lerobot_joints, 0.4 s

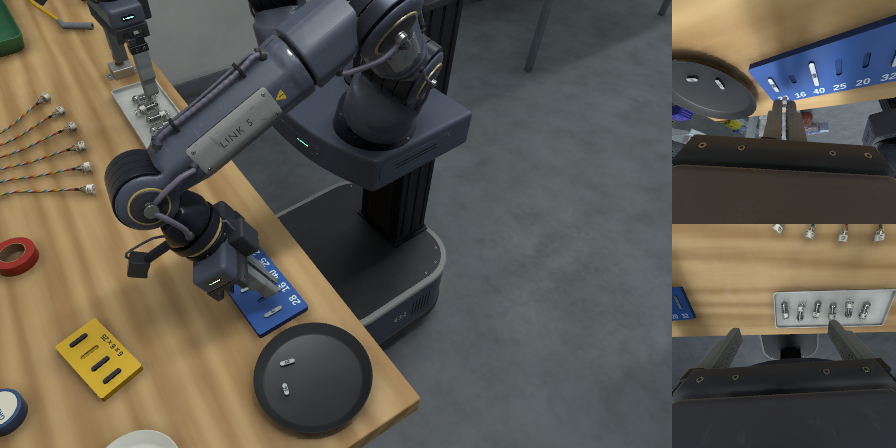R joints -42 34 -10 79 -11 80 37, 445 5 991, 0 0 -100, 0 -100 0, 110. L joints 19 41 13 75 -43 93 -21, 455 387 855, -44 24 -87, -46 -89 0, 5. Torso joints 413. Camera 632 780 1431, -41 -54 -74, -80 60 0
{"right_j1.pos": -42.4, "right_j2.pos": 33.5, "right_j3.pos": -9.8, "right_j4.pos": 78.9, "right_j5.pos": -11.5, "right_j6.pos": 79.5, "right_j7.pos": 36.9, "right_grip.pos": 100, "left_j1.pos": 18.7, "left_j2.pos": 40.8, "left_j3.pos": 12.9, "left_j4.pos": 74.8, "left_j5.pos": -43.0, "left_j6.pos": 93.1, "left_j7.pos": -20.9, "left_grip.pos": 4, "t1.pos": 412.8}

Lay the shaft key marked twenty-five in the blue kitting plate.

{"right_j1.pos": -42.4, "right_j2.pos": 33.5, "right_j3.pos": -9.8, "right_j4.pos": 78.9, "right_j5.pos": -11.4, "right_j6.pos": 79.5, "right_j7.pos": 36.9, "right_grip.pos": 100, "left_j1.pos": 16.3, "left_j2.pos": 44.0, "left_j3.pos": 11.8, "left_j4.pos": 71.0, "left_j5.pos": -33.7, "left_j6.pos": 96.1, "left_j7.pos": -5.0, "left_grip.pos": 0, "t1.pos": 412.8}
